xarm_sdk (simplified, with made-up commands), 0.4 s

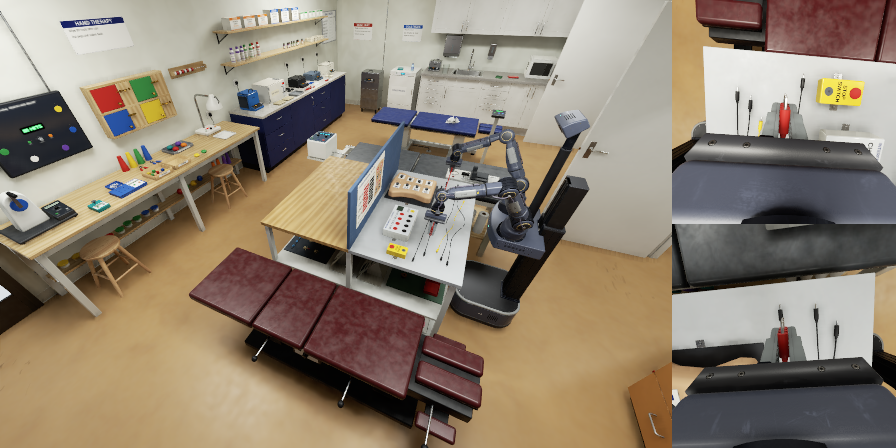R 513 -381 151, 0 -35 -94, -100 0 0, 11. L 512 504 199, 0 34 -94, 100 0 0, 11. Base. Camera 474 1802 1270, 34 -69 -64, -90 -43 -2
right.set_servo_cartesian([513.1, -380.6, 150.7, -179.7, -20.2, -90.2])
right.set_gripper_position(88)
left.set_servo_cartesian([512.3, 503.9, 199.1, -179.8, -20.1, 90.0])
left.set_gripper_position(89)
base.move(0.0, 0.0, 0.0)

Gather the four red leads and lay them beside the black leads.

right.set_servo_cartesian([497.7, -351.3, 100.4, -179.8, -20.1, -90.2])
right.set_gripper_position(2)
left.set_servo_cartesian([494.1, 544.2, 106.2, -179.9, -20.1, 90.0])
left.set_gripper_position(2)
base.move(0.2, 0.0, 0.0)
